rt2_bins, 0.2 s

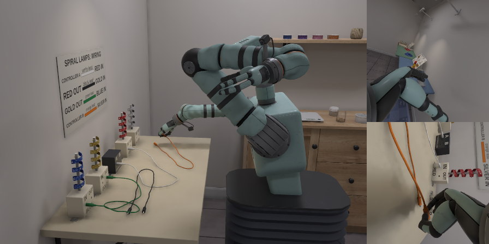R 527 -553 47, 38 -48 -79, 78 62 0, 3, tips 15 27 90, 15 48 91, 5 37 59. L 216 379 509, 95 -5 -30, -4 -100 4, 81, tips 13 10 103, 18 -89 104, 3 -89 105. Base. Camera 222 1227 659, 10 -95 -28, -99 -11 0

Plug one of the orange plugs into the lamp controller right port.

0 135 154 144 128 128 147 255 128 129 128 128 128 128 128 128 128 128 128 128 128 128 128 0 128 128 128 128 128 128 128 128 128 128 128 128
